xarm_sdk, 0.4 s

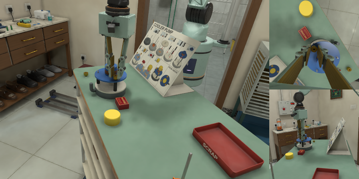R 807 -250 132, 0 0 -100, 2 -100 0, 25. Camera 1507 66 499, -82 -26 -50, -35 93 8
arm.set_servo_cartesian([807.4, -250.5, 132.0, -179.8, -0.1, 1.2])
arm.set_gripper_position(121)

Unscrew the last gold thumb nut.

arm.set_servo_cartesian([807.4, -250.5, 131.9, -179.9, -0.2, 1.2])
arm.set_gripper_position(0)
